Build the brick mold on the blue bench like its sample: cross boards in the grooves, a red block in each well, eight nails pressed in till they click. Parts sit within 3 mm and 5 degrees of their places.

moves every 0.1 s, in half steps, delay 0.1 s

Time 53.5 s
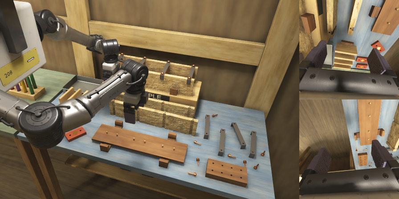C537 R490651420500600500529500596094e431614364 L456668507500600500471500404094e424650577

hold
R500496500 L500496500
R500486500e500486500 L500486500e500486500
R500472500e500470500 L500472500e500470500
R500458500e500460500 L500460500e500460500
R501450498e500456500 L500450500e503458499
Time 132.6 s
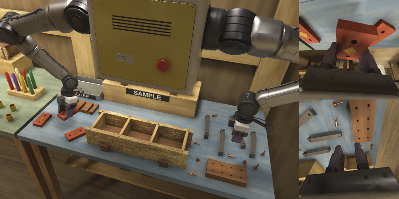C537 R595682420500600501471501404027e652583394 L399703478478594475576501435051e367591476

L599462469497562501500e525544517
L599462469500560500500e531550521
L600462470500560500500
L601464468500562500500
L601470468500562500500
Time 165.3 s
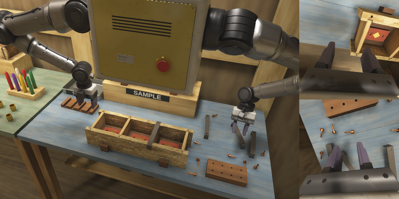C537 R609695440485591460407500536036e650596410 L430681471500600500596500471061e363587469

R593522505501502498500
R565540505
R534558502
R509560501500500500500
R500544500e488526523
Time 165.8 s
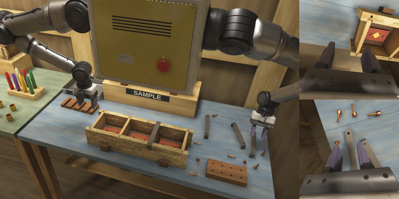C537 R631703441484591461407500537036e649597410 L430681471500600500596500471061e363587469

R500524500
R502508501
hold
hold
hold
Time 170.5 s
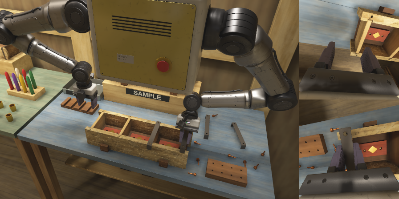C537 R542693424488591460405500530022e625629426 L430681471500600500596500471061e363587469

R502518501
R500522500
R500526500502500501500
R500526500
R500520500
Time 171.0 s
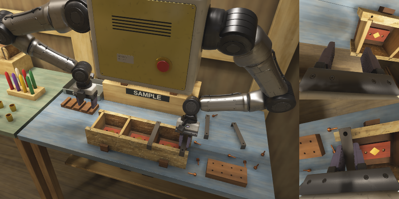C537 R543700424487591460405500530022e624631426 L430681471500600500596500471061e363587469

R500512500
hold
hold
R500502500500500500510
hold
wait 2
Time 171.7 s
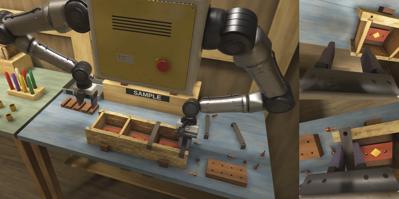C537 R543702424487591460404500530022e623631425 L430681471500600500596500471061e363587469

hold
hold
R500492500
R500480500
R500464500e508488510
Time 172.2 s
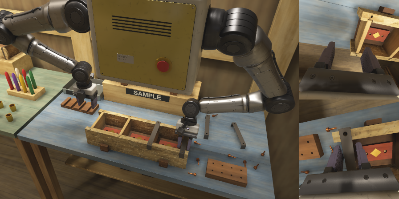C537 R542701424487591460404500530032e623631425 L430681471500600500596500471061e363587469

R500450500
R502450501
R500464500
R500480500
hold
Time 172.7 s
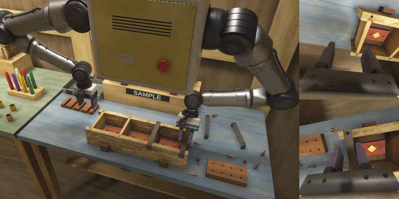C537 R543690424487591460404500530032e626628427 L430681470500600500596500471061e363587469

hold
hold
B500504504
B500515516
B500530533
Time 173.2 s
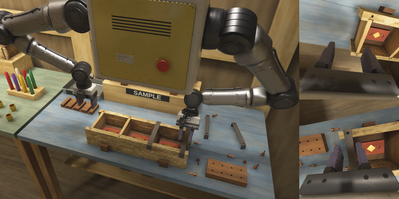C537 R542689425488591460404500529032e626628427 L429681470500600500596500471061e363587469

B501544548
R492500502 B503553558
B505557562
B507554559
B508546551
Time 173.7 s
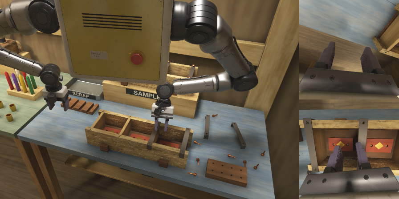C537 R514689440495591458400499510032e599628456 L394681463500600500600500491061e333587450

B508534539
B506519522
hold
hold
hold
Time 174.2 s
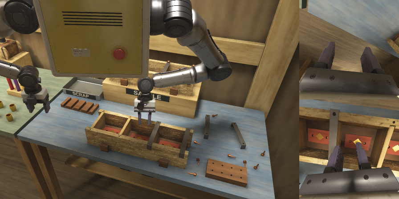C537 R499689448500591458400500500032e578628475 L378681458500600500600500501061e315587437

hold
hold
hold
hold
hold
R517500504500502500504
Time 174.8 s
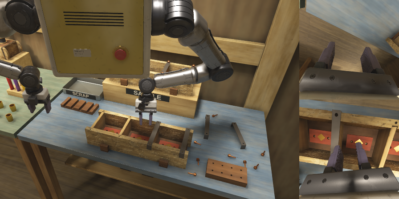C537 R500689447500591458400500500032e579628475 L379681458500600500600500500061e315587437

R539502511
R571502523500506500500
R595502529500508500500
R611504533500510500500
R615504534500510500500
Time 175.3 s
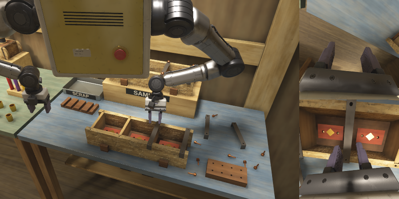C537 R514690452498591458400500504036e591618471 L378681458500600500600500500061e315587437

R615504534500510500500e563418463
R613504534500510500500e553422467
R614504536500510500500e543428465
R614504533499508498500e535438464
R615506534499508498500e528446468
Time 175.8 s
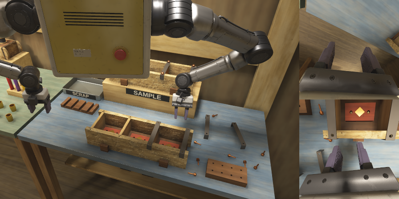C537 R545691461494591458401499513036e607597460 L379681458500600500600500500061e315587437

R613510534502510499500e522454473
R607524534502510499500
R599544530500508500500
R569564522500506500500
R540572513
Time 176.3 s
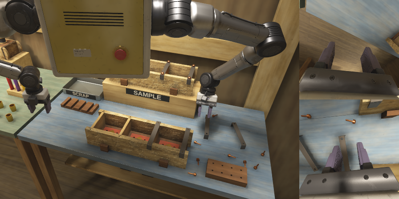C537 R575696470491591459402500522036e612588455 L379681458500600500600500500061e315587437

R518560505
R507538502
R503516500
R499506498
hold
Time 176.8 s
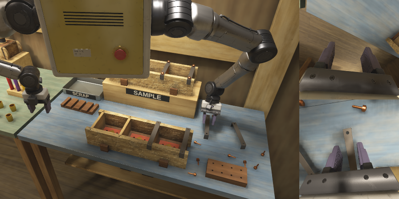C537 R580709472490591459403500523036e608596458 L379681458500600500600500500061e315587437

hold
R500512500
R500526500
R500540500
R500546500
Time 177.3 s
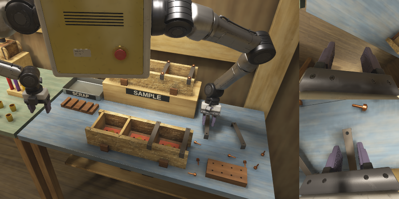C537 R580712472490591459403500523036e607598459 L379681458500600500600500500061e315587437

R502538499
R500524500500500500464
R500512500
hold
hold
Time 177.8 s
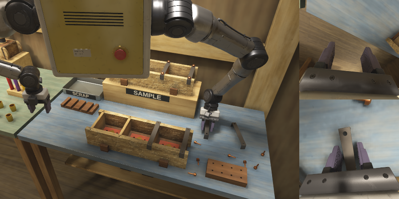C537 R580721472490591459403500523036e604605461 L379681458500600500600500500061e315587437

hold
hold
hold
hold
R500496500
R500484500
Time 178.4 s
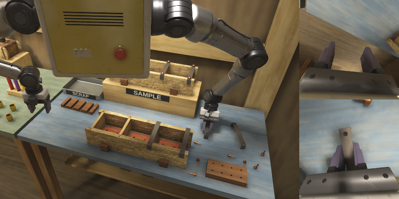C537 R580721472490591459403500523022e604605461 L379681458500600500600500500061e315587437

R501464502
R501432502
R501404502e537424475
R500388500e537416470
R494386500
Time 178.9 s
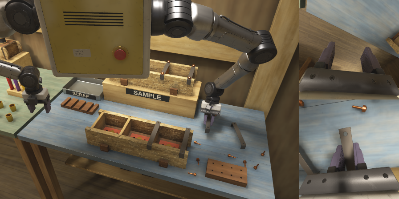C537 R580707472490591459403500523022e609594457 L378681458500600500600500500061e315587437

R472392495
R448406492
R420434491500502500500
R399462491
R384488490498502501500
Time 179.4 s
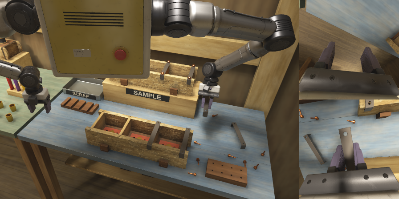C537 R570681470491591459403500524022e615580450 L379681458500600500600500500061e315587437

R382502489
R383508488e469562556
R385510487500502500500e462566560
R386510488
R383510488
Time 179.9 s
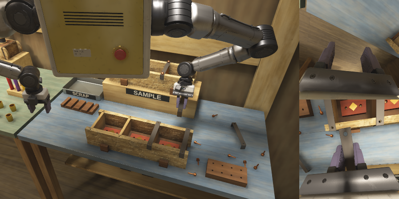C537 R539681467490591459403501525022e608594463 L379681458500600500600500500061e315587437

R383510488501502502500
R386508488
R386508488500502500500
R386510488e412572548
R383510488500502500500e405568543
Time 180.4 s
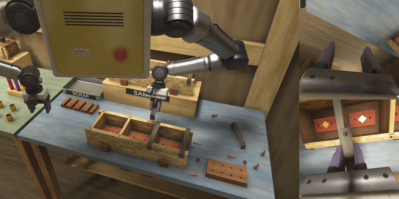C537 R508683464489591459404500526022e590616476 L379681458500600500600500500061e315587437

R384510490e400564535
R385508487e398562526
R385508487501502502500e394554521
R386508488e393548517
R384510490e390540511
